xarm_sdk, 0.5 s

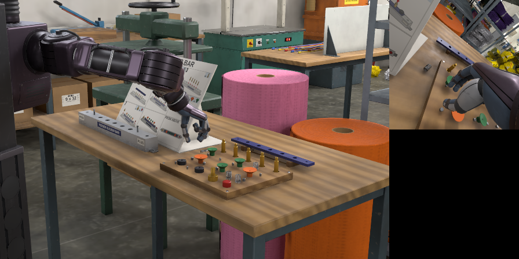R 350 -396 80, 0 0 -100, 78 -63 0, 23, tips 13 22 105, 20 57 106, 6 57 105, -8 34 55, -18 33 50. Base. Camera -1039 -1154 550, 85 46 -27, 48 -88 0
arm.set_servo_cartesian([350.2, -396.1, 79.7, 179.9, -0.2, 51.0])
arm.set_gripper_position(243)
arm.move_thumb(12.6, 21.6, 104.7)
arm.move_index(19.8, 57.5, 105.7)
arm.move_middle(5.6, 57.0, 105.3)
arm.move_ring(-8.0, 33.9, 55.4)
arm.move_little(-17.6, 33.1, 50.0)
base.move(0.0, 0.0, 0.0)

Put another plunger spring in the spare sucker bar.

arm.set_servo_cartesian([426.5, -372.3, 57.5, 180.1, -0.2, 63.5])
arm.set_gripper_position(245)
arm.move_middle(5.6, 56.9, 105.4)
arm.move_ring(-8.0, 34.0, 55.4)
arm.move_little(-18.2, 33.2, 49.3)
base.move(-0.1, -0.1, 0.0)
